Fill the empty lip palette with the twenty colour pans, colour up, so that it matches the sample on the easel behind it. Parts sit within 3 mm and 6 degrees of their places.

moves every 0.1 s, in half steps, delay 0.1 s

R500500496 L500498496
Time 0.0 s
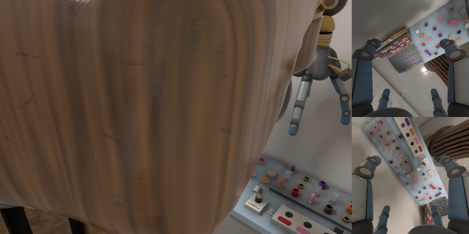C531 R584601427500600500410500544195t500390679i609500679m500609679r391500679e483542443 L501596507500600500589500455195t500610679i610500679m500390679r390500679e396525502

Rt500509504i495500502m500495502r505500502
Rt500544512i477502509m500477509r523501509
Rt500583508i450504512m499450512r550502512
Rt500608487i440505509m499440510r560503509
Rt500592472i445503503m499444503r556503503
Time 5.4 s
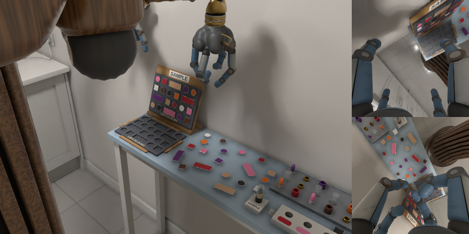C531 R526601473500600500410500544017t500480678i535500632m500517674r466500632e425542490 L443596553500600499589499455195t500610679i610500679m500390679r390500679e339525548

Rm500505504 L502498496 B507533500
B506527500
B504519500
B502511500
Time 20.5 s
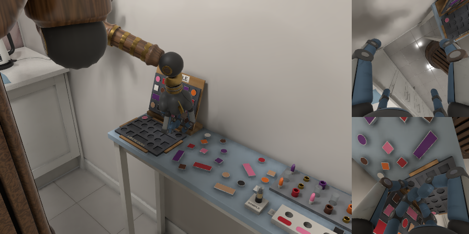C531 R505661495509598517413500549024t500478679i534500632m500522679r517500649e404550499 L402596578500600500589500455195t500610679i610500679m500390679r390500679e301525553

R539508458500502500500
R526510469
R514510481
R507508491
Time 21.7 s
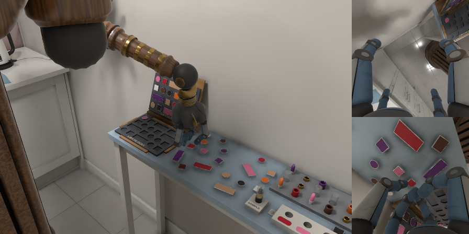C531 R514668485510598516414500551024t500478679i534500632m500522679r517500649e416559502 L403596578500600500589500455195t500610679i610500679m500390679r390500679e301525553

R500522498
R502514496
hold
hold
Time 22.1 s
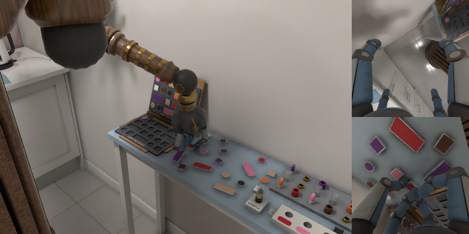C531 R515672485509598516414500551024t500478679i534500632m500522679r517500649e417562502 L403596578500600500589500455195t500610679i610500679m500390679r390500679e301525553

hold
Rt500506499m500494498
hold
Rt500506499
Rt500506499m500494498
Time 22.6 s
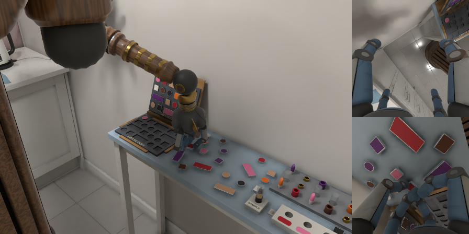C531 R515672485510598516414500551014t500483678i534500632m500517677r517500649e417562502 L403596578500600500589500455195t500610679i610500679m500390679r390500679e301525553

Rt500507498m500494498
Rt500506499m500494497
Rt500506499
hold
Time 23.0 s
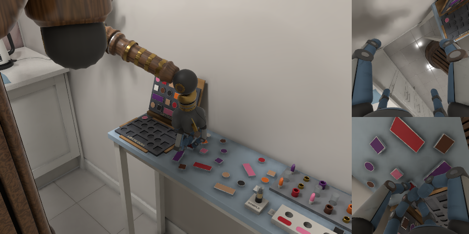C531 R515672485510598516414500551008t500488678i534500632m500515677r517500649e417562502 L402596578500600500589500455195t500610679i610500679m500390679r390500679e301525553

Rt500508497m500494497
hold
Rm500493496
hold
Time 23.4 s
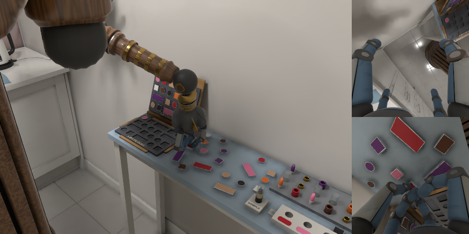C531 R515672485510598516414500551007t500490679i534500632m500517678r517500649e417562502 L403596578500600500589500455195t500610679i610500679m500390679r390500679e301525553

hold
R500498498
R500496498
R498490498
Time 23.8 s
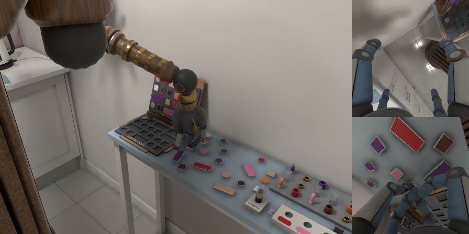C531 R515671485510598516414500551007t500490679i534500632m500517678r517500649e417562502 L403596578500600500589500455195t500610679i610500679m500390679r390500679e301526553

R496484502
R491480509
R484478516500502500500
R471480527500504500500
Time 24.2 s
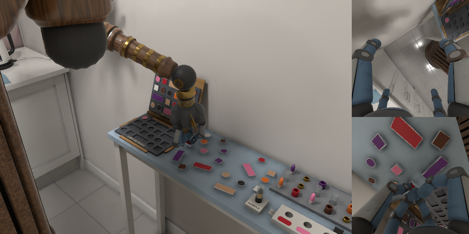C531 R513668487510598516414500551007t500490679i534500632m500517678r517500649e415559502 L403596578500600500589500455195t500610679i610500679m500390679r390500679e301525553

R459482540500506500500
R450488551500506500500
R443492560500506500500
R434496567500508500500
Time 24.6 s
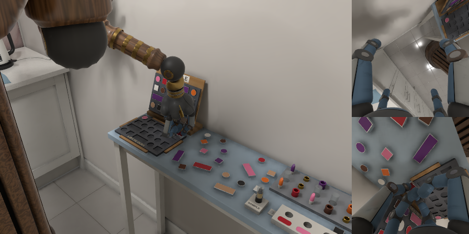C531 R503665497510598516416500555007t500490679i534500632m500517678r517500649e405551499 L402596578500600500589500455195t500610679i610500679m500390679r390500679e301525553

R429500572500510500500
R429500574500510500500
R429498574502508500500
R436500567502506500500
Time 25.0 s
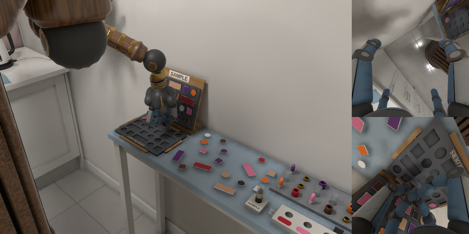C531 R487665514512598515421500561007t500490679i534500632m500517678r517500649e393541492 L402596578500600500589500455195t500610679i610500679m500390679r390500679e301525553

R445502556500506500500
R457504543500506500500
R468506533502504500500
R477508522502502502500
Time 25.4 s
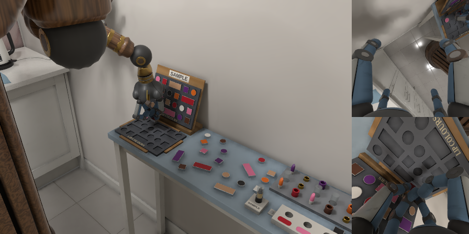C531 R476665526513598514424501565007t500490679i534500632m500517678r517500649e386536488 L402596578500600500589500455195t500610679i610500679m500390679r390500679e301525553

R487508511
R494506503
R498504500
R500502498
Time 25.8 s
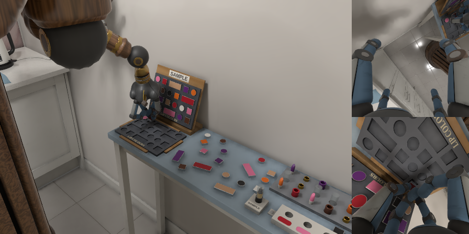C531 R473667529512598514424500565007t500490679i534500632m500517678r517500649e385537487 L403596578500600500589500455195t500610679i610500679m500390679r390500679e301525553

hold
R500500498500502500500
hold
hold
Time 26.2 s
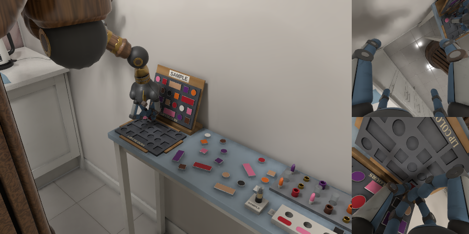C531 R472668529512598514425500566007t500490679i534500632m500517678r517500649e385537487 L402596578500600500589500455195t500610679i610500679m500390679r390500679e301525553

R500500496
R500504496
R500508498
R502510498
R500508498
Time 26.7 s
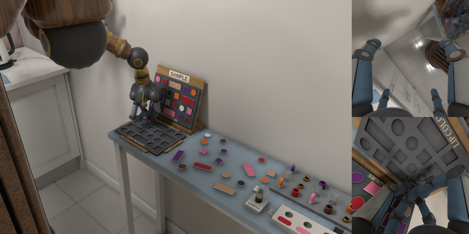C531 R472669529512598514425500566007t500490679i534500632m500517678r517500649e386538488 L403596578500600500589500455195t500610679i610500679m500390679r390500679e301525553

R500506498
R500504498
hold
hold
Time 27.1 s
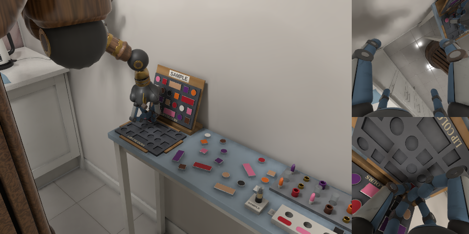C531 R472671529512598514425500566007t500490679i534500632m500517678r517500649e386539488 L403596578500600500589500455195t500610679i610500679m500390679r390500679e301525553

Rt500496500m500503500
hold
Rt500495500
Rt500495500m500503500
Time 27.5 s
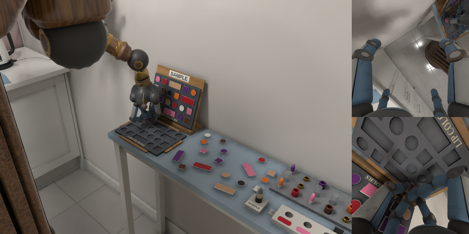C531 R472671529512598514425500566012t500487678i534500632m500519678r517500649e386539488 L403596578500600500589500455195t500610679i610500679m500390679r390500679e301525553

Rt500495500m500503500
Rt500495500m500502501
Rt500495500
Rt500496500
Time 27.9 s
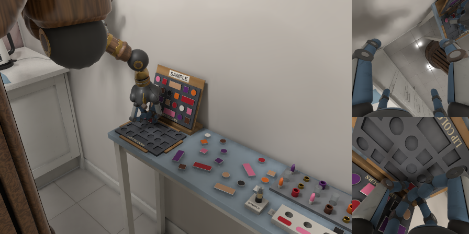C531 R472671529512598514425500566021t500481678i534500632m500522678r517500649e386539488 L403596578500600500589500455195t500610679i610500679m500390679r390500679e301525553

hold
hold
R503490494
R505482491500502500500
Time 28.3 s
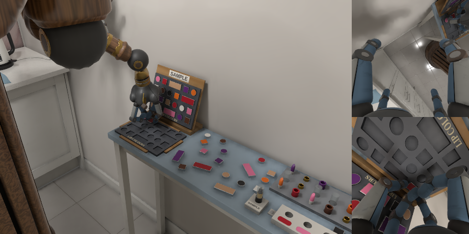C531 R472670529512598514425500566025t500478678i534500632m500522679r517500649e386539488 L403596578500600500589500455195t500610679i610500679m500390679r390500679e301525553

R510474481500506500500
R520470470500512502500
R531470453498518502500
R541474436498524502500
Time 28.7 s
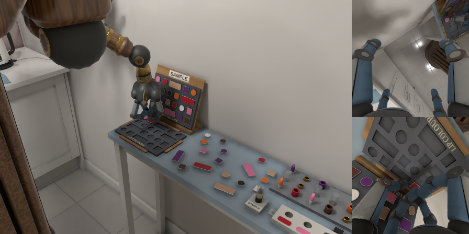C531 R476665524513598513429500571025t500478678i534500632m500522679r517500649e386535488 L402596578500600500589500455195t500610679i610500679m500390679r390500679e301525553

R551482423498530504500
R558490414496534504500
R559496410498534504500
R559498410497534506500
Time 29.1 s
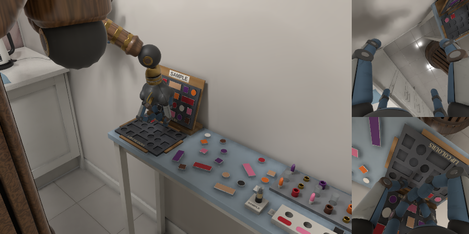C531 R487661507513599508448500585025t500478678i534500632m500522679r517500649e393532492 L403596578500600500589500455195t500610679i610500679m500390679r390500679e301525553

R559500410497534506500
R559500410498534504500
R559500410498534504500
R559498410497536506500
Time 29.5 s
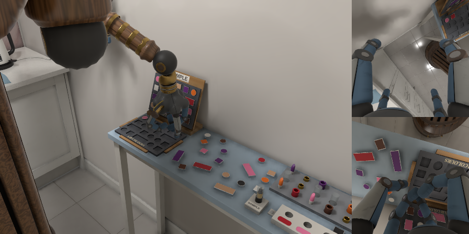C531 R500661488511599504472499596025t500478678i534500632m500522679r517500649e406533499 L403596578500600500589500455195t500610679i610500679m500390679r390500679e301525553

R561498408497536506500
R561500410500534504500
R559500410500534504500
R559500410500534504500
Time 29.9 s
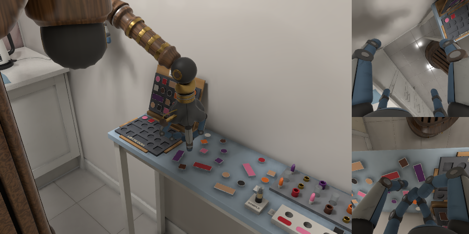C531 R514661468507600501499499600025t500478678i534500632m500522679r517500649e426536506 L403596578500600500589500455195t500610679i610500679m500390679r390500679e301525553

R559500410500534504500
R559500410499534506500
R559500408501534506500
R559500410502534504500e620526489
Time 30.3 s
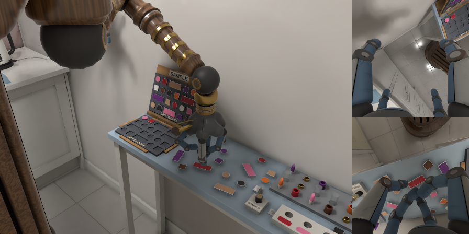C531 R527661448503600499526500597025t500478678i534500632m500522679r517500649e453540509 L402596578500600500589500455195t500610679i610500679m500390679r390500679e301525553

R553502422502530502500e604524486
R542504432502526502500
R532506449500518502500
R522510464500512502500
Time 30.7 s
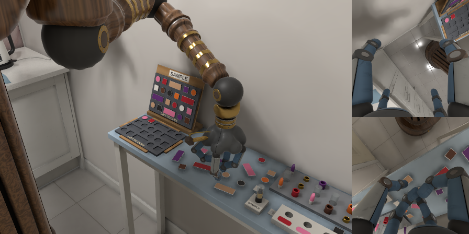C531 R538662432500600500546500589025t500478678i534500632m500522679r517500649e478545505 L403596578500600500589500455195t500610679i610500679m500390679r390500679e301525553

R512510479500508500500
R505508489
hold
R500500498500500500500
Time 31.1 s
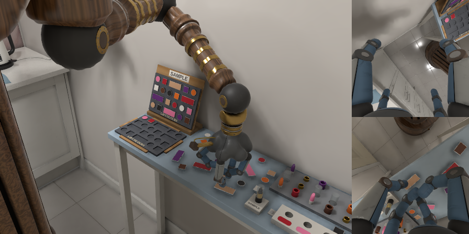C531 R540664428500600500551500586025t500478678i534500632m500522679r517500649e486548503 L403596578500600500589500455195t500610679i610500679m500390679r390500679e301526553

hold
R500500498
R500502498
R500512500
R500522500
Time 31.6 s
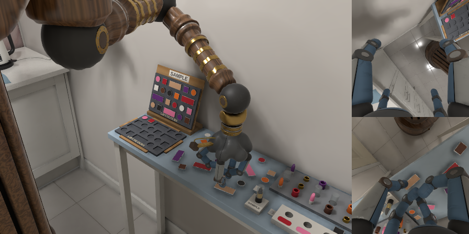C531 R540665429500600500551500586025t500478678i534500632m500522679r517500649e486548503 L403596578500600500589500455195t500610679i610500679m500390679r390500679e301526553

R500528498500498500500
R500530498
R500522498
R500514498
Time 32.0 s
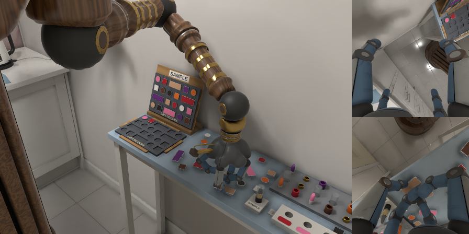C531 R540671429500600500550500587025t500478678i534500632m500522679r517500649e486552503 L403596578500600500589500455195t500610679i610500679m500390679r390500679e301526553

hold
hold
hold
Rt500506499m500495498
hold
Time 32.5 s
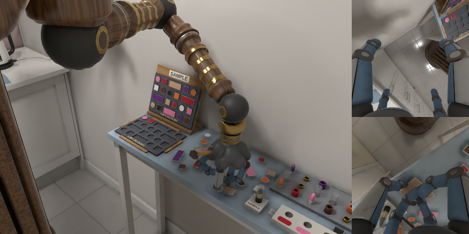C531 R540672429500600500550500587025t500478678i534500632m500522679r517500649e486553503 L403596578500600500589500455195t500610679i610500679m500390679r390500679e301526553

Rt500506499m500495498
Rt500506499m500495498
Rt500506499m500495499
Rt500506499m500495499
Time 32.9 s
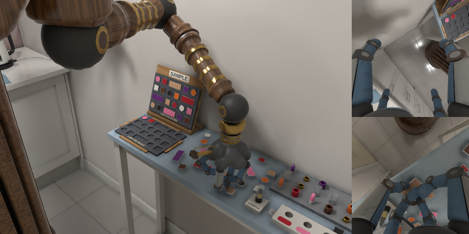C531 R540672429500600500550500587012t500485677i534500632m500517677r517500649e486553503 L403596578500600500589500455195t500610679i610500679m500390679r390500679e301526553

Rt500506499
Rt500506499m499494497
Rt500506498
Rt500508497
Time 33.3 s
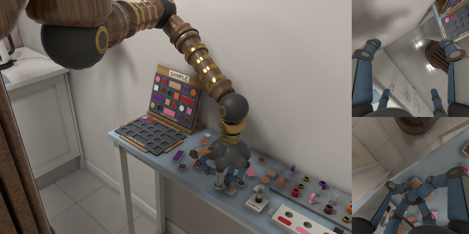C531 R540672429500600500550500587008t500490678i534500632m500517678r517500649e486553503 L403596578500600500589500455195t500610679i610500679m500390679r390500679e301526553

hold
Rm500492496
hold
R502500500
R502496500
R500492500
R498486502
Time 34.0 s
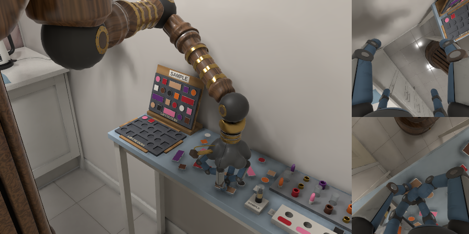C531 R540671429500600500550500587007t500491678i534500632m500518679r517500649e486553503 L403596578500600500589500455195t500610679i610500679m500390679r390500679e301526553

R495480511
R491478523502502498500
R488480537
R480482550502502500500
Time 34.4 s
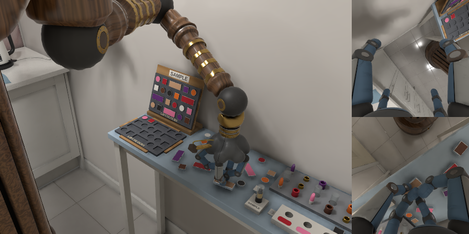C531 R539668432501600501550499586007t500491678i534500632m500518679r517500649e483549504 L403596578500600500589500455195t500610679i610500679m500390679r390500679e301526553

R473488563502504500500
R467494575504504498500
R458496584504504496500
R452498587504506496500
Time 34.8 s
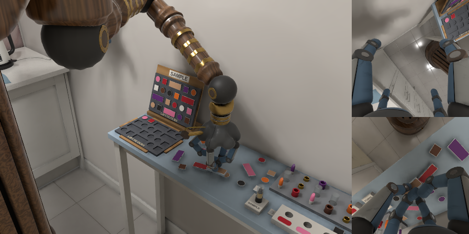C531 R533665447501600502552497585007t500491678i534500632m500518679r517500649e470540507 L403596578500600500589500455195t500610679i610500679m500390679r390500679e301526553

R448500589504506498500
R444500586504504498500
R442500584506504497500
R438500584506506497500
